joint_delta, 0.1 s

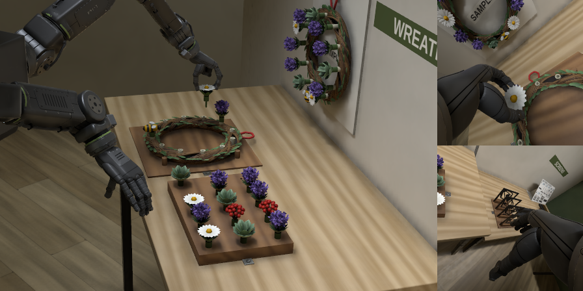R joints 117 22 -117 115 -113 69 -77, 500 -34 207, -1 0 -100, 100 -7 -1, 81, tips 13 -10 103, 18 89 104, 3 90 105, -11 90 102, -24 88 86. L joints -31 131 -62 83 75 22 91, 296 735 152, 0 -1 -100, -68 -73 0, 45, tips 13 -10 104, 20 -67 105, 5 -67 106, -8 -36 47, -18 -35 43. Torso joints 767. Base. Camera 1197 -1110 957, -38 82 -44, 90 43 3

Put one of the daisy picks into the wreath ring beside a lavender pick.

R500501500500500500499500 L428418485350451582574485t501482497i499509499m500510498r500500500l500500500 B500500500
